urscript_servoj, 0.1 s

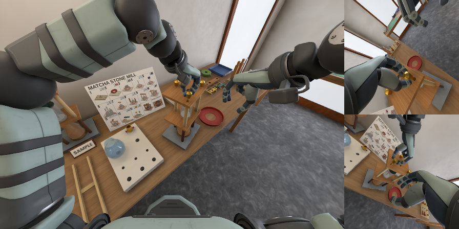R joints 165 50 76 120 77 -34 -34, 363 -171 421, 1 0 -100, 92 39 1, 34, tips 13 16 104, 20 63 105, 5 63 105, -8 34 55. L joints 131 13 91 84 67 -24 -58, 464 -62 383, 0 0 -100, -58 81 0, 16, tips 13 -23 105, 20 -52 105, 6 -50 105, -8 -37 47. Torso joints 689. Base. Head 0 49. Camera 132 -1 640, 66 0 -75, 0 -100 0
servoj([2.8782, 0.8663, 1.3182, 2.0971, 1.3380, -0.6018, -0.5905]) # right
rq_move(146) # right
set_thumb([0.013, 0.016, 0.104]) # right
set_index([0.020, 0.063, 0.105]) # right
set_middle([0.005, 0.063, 0.105]) # right
set_ring([-0.008, 0.034, 0.055]) # right
servoj([2.2849, 0.2341, 1.5954, 1.4691, 1.1702, -0.4134, -1.0108]) # left
rq_move(205) # left
set_thumb([0.013, -0.023, 0.105]) # left
set_index([0.020, -0.052, 0.105]) # left
set_middle([0.006, -0.050, 0.105]) # left
set_ring([-0.008, -0.037, 0.047]) # left
set_torso([0.689])
set_base([0.000, 0.000, 0.0000])
set_head([-0.0015, 0.8490])

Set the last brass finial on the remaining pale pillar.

rq_move(147) # right
servoj([2.2792, 0.2369, 1.5927, 1.4746, 1.1629, -0.4094, -1.0182]) # left
rq_move(252) # left
set_thumb([0.015, -0.035, 0.101]) # left
set_index([0.019, -0.045, 0.103]) # left
set_middle([0.005, -0.047, 0.103]) # left
set_ring([-0.008, -0.036, 0.047]) # left
set_base([0.000, 0.000, 0.0001])
